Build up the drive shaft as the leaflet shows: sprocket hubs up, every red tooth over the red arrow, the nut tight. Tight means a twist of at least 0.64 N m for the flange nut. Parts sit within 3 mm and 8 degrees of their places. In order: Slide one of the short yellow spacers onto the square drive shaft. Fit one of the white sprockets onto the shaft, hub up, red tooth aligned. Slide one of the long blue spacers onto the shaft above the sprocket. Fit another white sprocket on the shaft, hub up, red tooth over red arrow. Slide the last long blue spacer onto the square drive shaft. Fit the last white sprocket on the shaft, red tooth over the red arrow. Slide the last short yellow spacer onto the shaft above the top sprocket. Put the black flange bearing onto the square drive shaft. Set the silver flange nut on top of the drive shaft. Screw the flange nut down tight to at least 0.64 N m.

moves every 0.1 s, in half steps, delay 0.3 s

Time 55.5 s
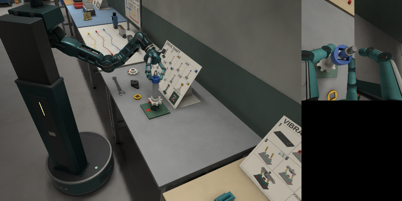C538 R504651496498556417402483491043t500450652i524514653m490506654e436656543

R498572500
R498556500
R500538500
R500524500
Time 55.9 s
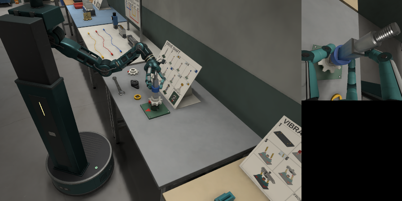C538 R504665496498556417402483491043t500450652i524514653m490506654e431664543

R498516500
R500508500
hold
hold
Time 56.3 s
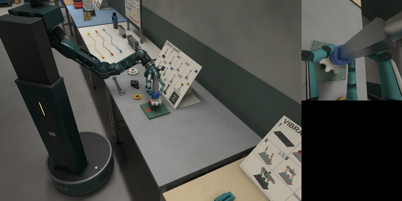C538 R504675496498556417402483491043t500450652i524514653m490506654e428668543

hold
Rt500484500m506497496
Rt500477498m508496495
Rt500477497m509495494
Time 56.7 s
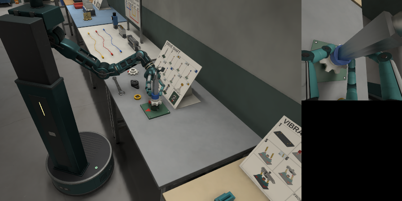C538 R504677496498556417402483491043t500450652i524514653m490506654e427668543

Rt500487499m510494494
Rt500499502m510494494
Rt500505502m510494494
Rt500506501m510494494
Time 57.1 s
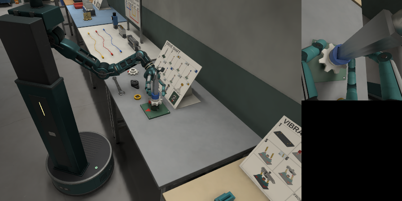C538 R503677495497557418402483491056t500427650i524514653m492505652e427668543

Rt500504501
Rm510494495
Rm509495496
hold
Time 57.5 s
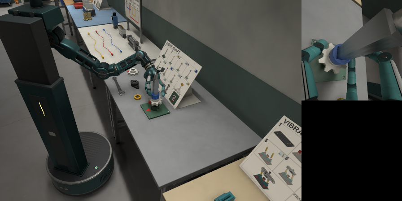C538 R503677495497557418402483491054t500430652i524514653m493504652e427669543

Rm508496496
R504496501m507496496
R501490506m506497495
R497482515m504497496
R497474539m503498497
R498468565m500500499
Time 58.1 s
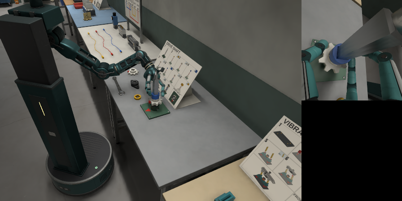C538 R503677496497557418402483491052t500432653i524514653m493504653e427669543

R496468586500494498500m497502502
R491472593500490498500t500499500
R482488601500486498500m497502502
R472500605500484498500t500498500
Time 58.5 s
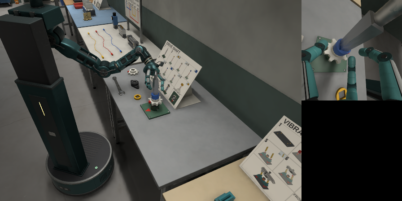C538 R502672505498556417402484491050t500432653i524514653m496502650e428668547

R465512606502482498500
R463516607502482500500
R458520605502482500500
R456522602502482500500
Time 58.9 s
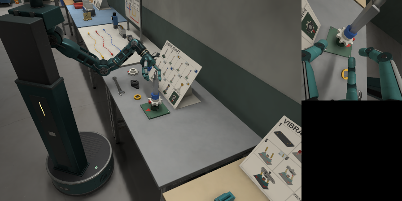C538 R498670527509556418403485480053t500431653i524514653m493504652e424671557

R455522600502482498500
R453522600502482498500
R451522598502482500500
R449522597502482500500
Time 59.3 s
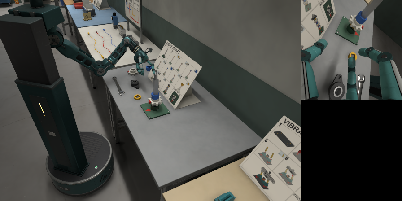C538 R491673546519557420406486468054t500430653i524514653m493504652e414677566

R449522597504482499500
R447520597504480499500
R444520596504480499500
R444520592504480499500
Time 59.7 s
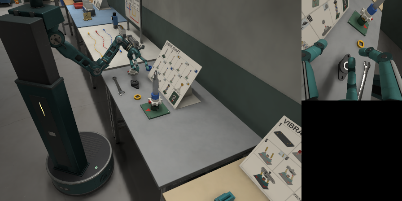C538 R480679570532558425412488454054t500430653i524514653m493504652e404682573

R447520585502480500500
R455516573502482498500
R467512551502488500500
R479506530502494500500
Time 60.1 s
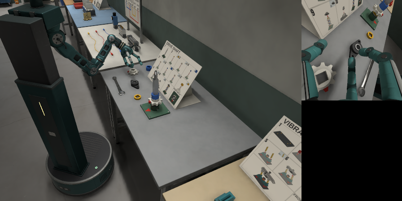C538 R468683590543560432420490441054t500430653i524514653m493504652e394685578

R492502514
R499502504
hold
hold
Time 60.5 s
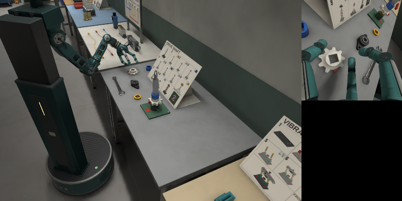C538 R462685599549560436425492435054t500430653i524514653m493504652e389686581

R500508500500498500500
R500520500
R498536500
R498548500
R498550500
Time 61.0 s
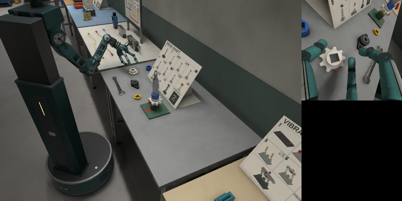C538 R462686600549560437425492434054t500430653i524514653m493504652e388686581

R500546500
R500536500
R500524500
hold
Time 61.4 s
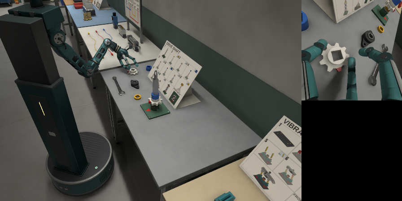C538 R462695600549560437425492434054t500430653i524514653m493504652e386689577

hold
R500500500
hold
Rt500515500
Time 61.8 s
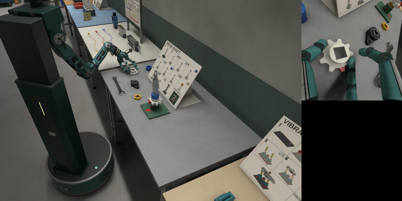C538 R462700600549560437425492434054t500430653i524514653m493504652e384690576

Rt500516500
hold
Rt500507499
Rt500508499m501500501
Rt500510498
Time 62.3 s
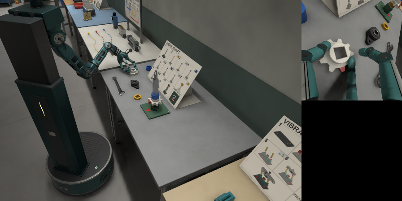C538 R462700600549560437425492434046t500441653i524514653m493504652e384690576

Rt500511499m502499501
Rt500511499m503498500
Rm504497498
Rt500512500m505497497
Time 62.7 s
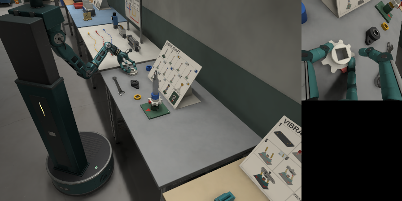C538 R462700600549560437425492434045t500445652i524514653m492505653e384690576

hold
hold
R500488498
R500474498
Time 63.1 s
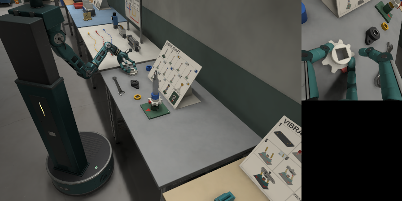C538 R462700600549560437425492434044t500446652i524514653m492505654e385690576

R502452500
R505436495500498502500
R516422479500494502500
R529418458498490502500
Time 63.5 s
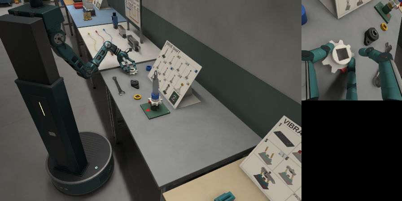C538 R462698600549560437425492434045t500447653i524514653m490506654e385689576

R542422441498488502500
R548430430498490502500
R551434424498492502500
R551438422498492500500
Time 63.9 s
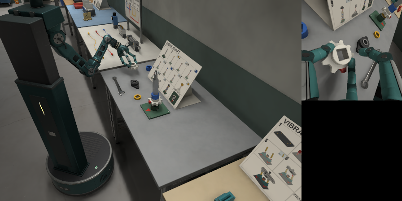C538 R465683596551560439428491431045t500447653i524514653m490506655e390687579

R550442420498492500500
R550444416498492500500
R547444414498492500500
R547444414498492500500
